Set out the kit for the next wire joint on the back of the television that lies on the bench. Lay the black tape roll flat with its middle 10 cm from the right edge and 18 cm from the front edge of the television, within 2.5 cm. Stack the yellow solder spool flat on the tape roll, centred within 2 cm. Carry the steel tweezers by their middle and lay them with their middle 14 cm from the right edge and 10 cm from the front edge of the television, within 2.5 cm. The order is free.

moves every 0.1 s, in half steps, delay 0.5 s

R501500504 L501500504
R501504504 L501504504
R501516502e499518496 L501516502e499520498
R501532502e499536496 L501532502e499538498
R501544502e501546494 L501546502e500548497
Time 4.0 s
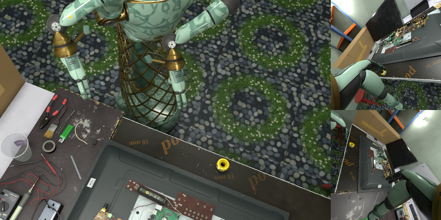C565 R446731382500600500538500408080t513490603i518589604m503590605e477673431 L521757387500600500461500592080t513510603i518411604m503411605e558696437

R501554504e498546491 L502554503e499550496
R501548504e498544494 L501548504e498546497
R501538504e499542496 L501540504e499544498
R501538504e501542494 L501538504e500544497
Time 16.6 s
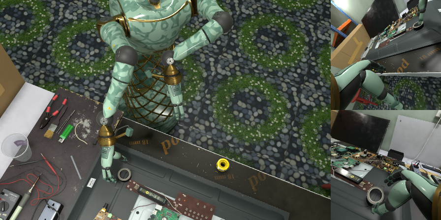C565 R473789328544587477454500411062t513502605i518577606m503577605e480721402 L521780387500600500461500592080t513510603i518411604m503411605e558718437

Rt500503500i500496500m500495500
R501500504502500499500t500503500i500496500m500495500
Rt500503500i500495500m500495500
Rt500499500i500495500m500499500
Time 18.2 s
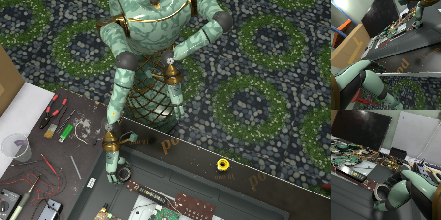C565 R477794325545587478454501411041t513510605i518563605m503564605e480725400 L521780387500600500461500592080t513510603i518411604m503411605e558718437

Rt500512499i499493499m501495499
Rt500513499
hold
R501500507
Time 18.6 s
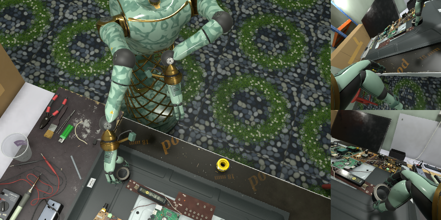C565 R476790325545587478454501411041t513509605i518562605m503563605e478723400 L521780387500600500461500592080t513510603i518411604m503411605e558718437

hold
R501500507
hold
hold
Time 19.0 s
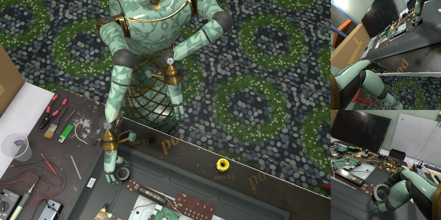C565 R476790325545587478454501411041t513509605i518563605m504563606e478723400 L521780387500600500461500592080t513510603i518411604m503411605e558718437

R487500493498502501500
R473500478500504503500
R463500470501506504500
R460498466501508504500
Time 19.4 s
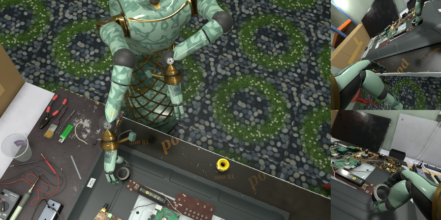C565 R476790325545587478454501411041t513509605i518563605m504563606e478723401 L521780387500600500461500592080t513510603i518411604m503411605e558718437

R462504469501508504500t500514498i500492498
R471512477501506504500t500516498i500491498m500494498
R483520488t500517498i500490498m500493498
R492524496t500518497i499489498
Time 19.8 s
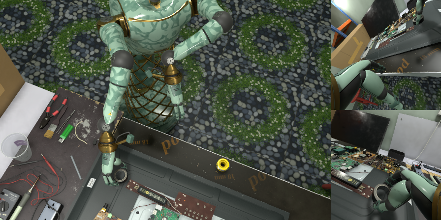C565 R473790322543587477453500412041t513509605i518563605m504563606e476724399 L521780387500600500461500592080t513510603i518411604m503411605e558718437

R497520502
R499514506t501515498i499491498m500494498
R501506507t501512499i500493499m500495499
Rt501514499
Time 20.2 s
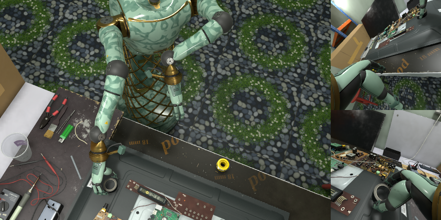C565 R464792314539589476448500414041t513509605i518563605m503563605e471734395 L521780387500600500461500592080t513510603i518411604m503411605e558718437

Rt501516498i500491498m500494499
Rt501518498i499490498
R499500506500500500500m500493499
Ri499490498
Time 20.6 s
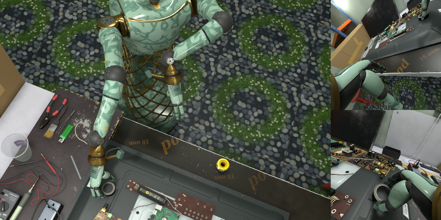C565 R464796313539589476448500414041t513509604i518562605m503563605e470737394 L521780387500600500461500592080t513510603i518411604m503411605e558718437

hold
hold
hold
hold
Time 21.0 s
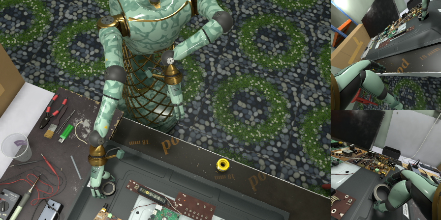C565 R464796313539589475448499415041t513509604i518562605m503563605e470737394 L521780387500600500461500592080t513510603i518411604m503411605e558718437

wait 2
Rt500518498
Rt500508499i500495499m500497499
R501502507t500499500i500501500m500501500
R501504507t500498500i500502500m500502500
Rt500498500i500503500m500503500
R501502507t500497500i500504500m500505501
Rt500493500i500510500m500513501
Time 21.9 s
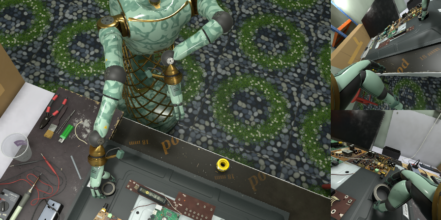C565 R463796313539589476448499414041t513509605i518562605m503563605e470737394 L521780387500600500461500592080t513510603i518411604m503411605e558718437

Rt500494500m500515501
Rt500498500i500507500m500515500
Rt500502500m499511500
Rt500503500m499508500
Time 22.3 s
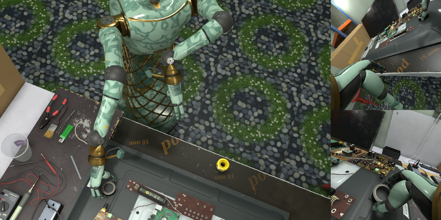C565 R464796313539589475448499414045t513506604i518565605m503563604e470737394 L521780387500600500461500592080t513510603i518411604m503411605e558718437

Rm499505500
R501498507m499503500
R501488507m499501500
R502474506m499499501
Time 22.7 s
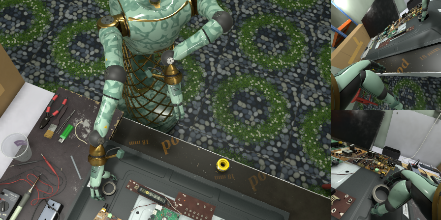C565 R463796313539589475448499415061t513501605i518574605m504577605e470737394 L521780387500600500461500592080t513510603i518411604m503411605e558718437

R499462511m500495501
R494454518m501495500
R485458530m501495500
R474470544
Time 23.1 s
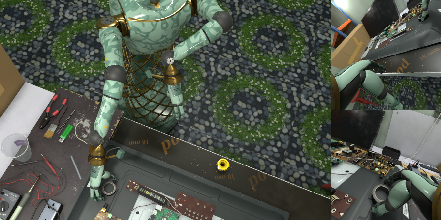C565 R463796313539589476448499415062t513503605i518574605m503581605e470737394 L521780387500600500461500592080t513510603i518411604m503411605e558718437

R477484539m500499500
R491496520
hold
R501502504501500502500
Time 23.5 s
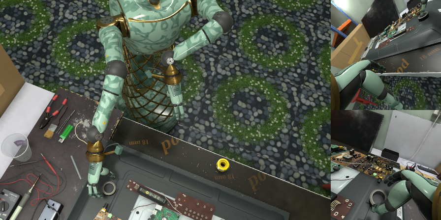C565 R462788315539589476448499415059t513503605i518574605m503576605e472731395 L521780387500600500461500592080t513510603i518411604m503411605e558718437

hold
R501498507
hold
Ri500499500m500499500
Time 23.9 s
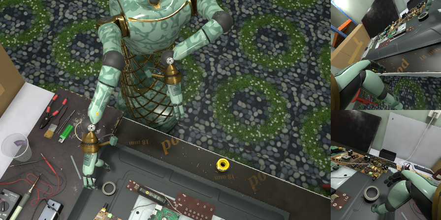C565 R459785320539589475448499415058t513503605i518574605m504575605e470723398 L521780387500600500461500592080t513510603i518411604m503411605e558718437

R492500519498496501500t500509500i500491500m500491500
R477502542498488504500t500512500i500488500m500488500
R470502552498478507500t499512500i500488500m500488500
R470500552498468510500t499511500i500488500m500488500
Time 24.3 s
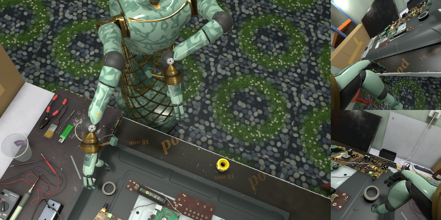C565 R459785320539589476448499415058t513503605i518574605m504575605e470723398 L521780387500600500461500592080t513510603i518411604m503411605e558718437

R473502550497464512500t500510500i500489500m500489500
R476502547497464512500t500510500i500495500m500495500
R478502546497464512500t500504500i500496500m500495500
R475502546497462512500t500504500
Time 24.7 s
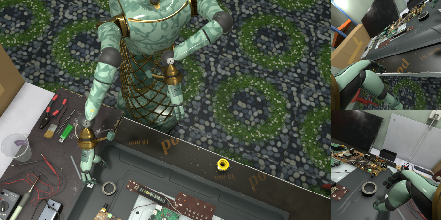C565 R455785327538590478456497410038t513513605i518564605m504564605e465718400 L521780387500600500461500592080t513510603i518411604m503411605e558718437

R475502546497462512500t500502499i500496499e463498504
R475500546499464511500t501509498i499493498m500496499e464498506
R475500546499464511500t500501500i499500500m499500500
R475502546497464512500i500502501m500501500
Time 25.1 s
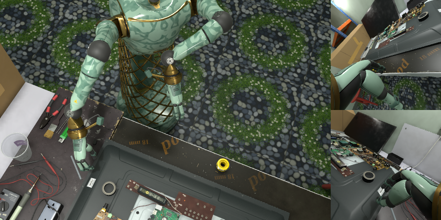C565 R449786335536592485479492403020t513522605i518555605m504556605e460715402 L521780387500600500461500592080t513510603i518411604m503411605e558718437

R477500544497464512500
R475500546497464512500m500501500
R475502546497464512500
R477502544497464512500
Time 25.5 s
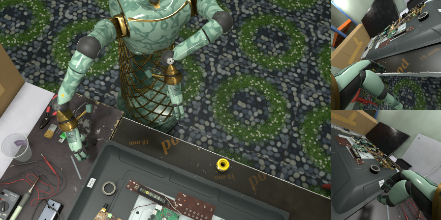C565 R443786346530595493511490401010t513528604i517550604m504552605e450712404 L521780387500600500461500592080t513510603i518411604m503411605e558718437

R477500544499464511500
R477500544499464511500
R475502546497464512500
R476502547497464512500
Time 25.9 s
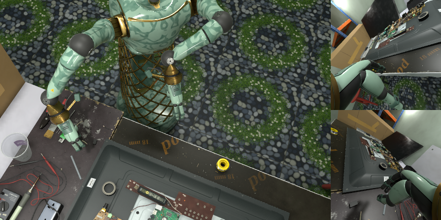C565 R437787355523597497535489407015t513526605i518553606m503553605e446712406 L521780387500600500461500592080t513510603i518411604m503411605e558718437

R478500546497464512500
R477500544497464512500
R472508551499466511500e478506507
R468516559499468511500
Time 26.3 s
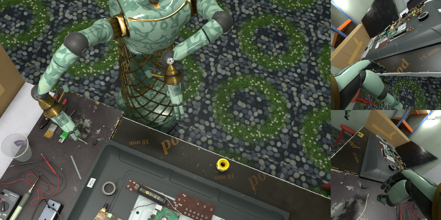C565 R431787364514599500560491420015t513525605i518553606m503553605e442712407 L521780387500600500461500592080t513510603i518411604m503411605e558718437

R469532558499476508500
R473550547
R483556529
R494550515
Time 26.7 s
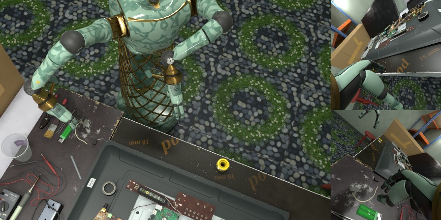C565 R425788373505600500580496440015t513525605i518553606m503553605e439712409 L521780387500600500461500592080t513510603i518411604m503411605e558718437

R499532506
R502512503
hold
hold
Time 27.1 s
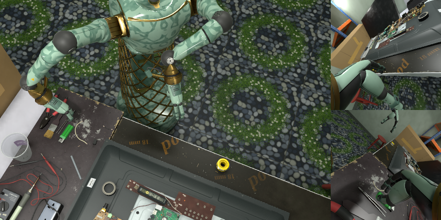C565 R419796384501600500587499452015t513525605i518553606m503553605e433715410 L521780387500600500461500592080t513510603i518411604m503411605e558718437

hold
hold
R501500502
R502500499
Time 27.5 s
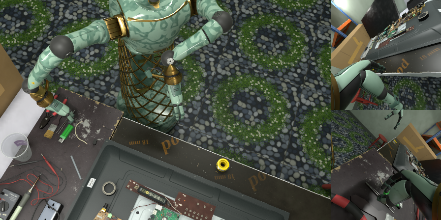C565 R418802385501600500587500451015t513525605i518553606m503553605e430720409 L521780387500600500461500592080t513510603i518411604m503411605e558718437

hold
hold
hold
R501510504498500501500
R502520506
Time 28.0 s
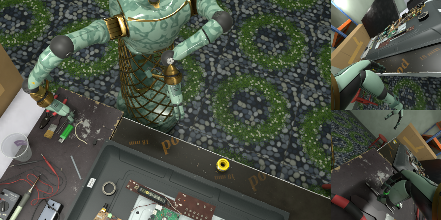C565 R418802385501600500587500451015t513525605i518553606m503553605e430720409 L521780387500600500461500592080t513510603i518411604m503411605e558718437

R502522506
R502516503
R501508502
hold
hold
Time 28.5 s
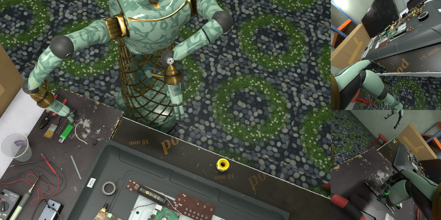C565 R418804385500600500587500451015t513525605i518553606m503553605e429721409 L521780387500600500461500592080t513510603i518411604m503411605e558718437

hold
Rt500505500i500495500m500496500
R501498502i500494500m500495500
Rt500506500i500493500m500495500
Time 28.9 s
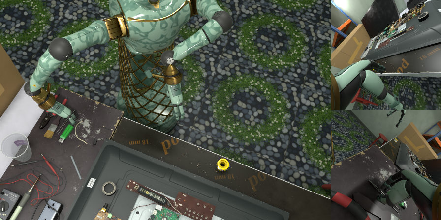C565 R418807385500600500587500451015t513525605i518553606m503553605e428722409 L521780387500600500461500592080t513510603i518411604m503411605e558718437

R501498504t500505500i500493500m500495500
Rt500505500i500493500m500495500
Rt500505500m500495500
Rt500502500m500498500
Rt501507497i499495498m500499499
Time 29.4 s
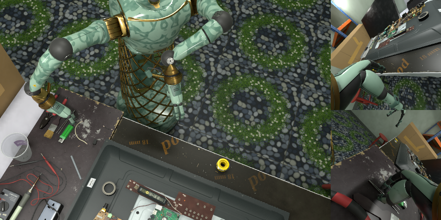C565 R418807385500600500587500451010t513528605i518550606m503551605e428722409 L521780387500600500461500592080t513510603i518411604m503411605e558718437

R501490502t501512495i499492497m501498498
R501480502t502515493i499490496m501497497e504490505
R506464501t501513495e511480507
R509450498m500495498e519472505
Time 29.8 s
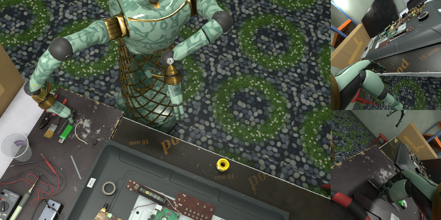C565 R418807385500600500587500451000t513532605i518544606m503546606e428722409 L521780387500600500461500592080t513510603i518411604m503411605e558718437

R515448493
R518456488t502513495
R514474492
hold
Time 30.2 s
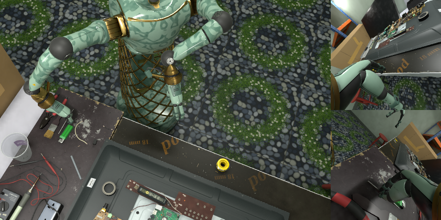C565 R418805385500600500587500451000t513534604i518543606m504546605e429721409 L521780387500600500461500592080t513510603i518411604m503411605e558718437

hold
hold
hold
R520486487500504500500
